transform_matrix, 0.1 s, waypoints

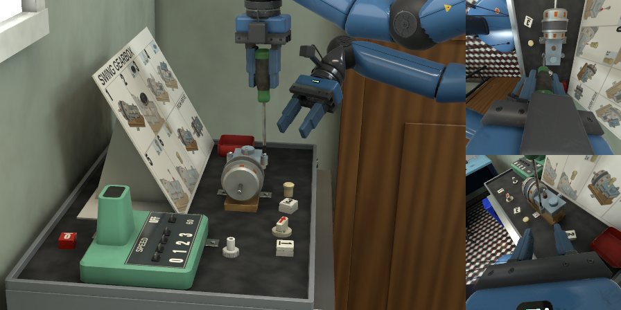R 574 -160 99, 38 74 -55, 89 -45 0, 42. L 626 -74 216, -4 3 -100, 99 -12 -5, 30. Base. Camera 428 1333 596, 17 -92 -35, -98 -18 2
right matrix: 0.250 0.891 0.379 0.574 0.489 -0.455 0.745 -0.160 0.836 -0.001 -0.549 0.099; gripper: 0.042
left matrix: 0.124 0.991 -0.045 0.626 0.992 -0.123 0.028 -0.074 0.022 -0.048 -0.999 0.216; gripper: 0.030
base: 0.000 0.000 0.000

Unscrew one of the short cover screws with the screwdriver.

right matrix: 0.238 0.893 0.383 0.574 0.491 -0.451 0.745 -0.160 0.838 0.010 -0.546 0.100
left matrix: 0.625 0.779 -0.042 0.626 0.780 -0.625 0.024 -0.074 -0.008 -0.048 -0.999 0.218; gripper: 0.000
